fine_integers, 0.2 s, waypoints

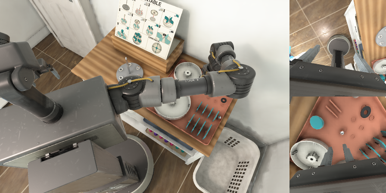R 159 -719 83, 0 0 -100, -100 4 0, 32. L 371 110 312, 0 0 -100, 0 -100 0, 110. Base. Camera -242 -226 1003, 44 -11 -89, -35 -93 -6
15934,-71894,8306,-21788,22615,26,3241,37081,10973,31204,31414,18,4,11000,0,0,0

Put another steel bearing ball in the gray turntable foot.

13917,-74359,6978,-21802,22664,-14,3241,37109,11001,31194,31414,18,4,11000,15,-5,0
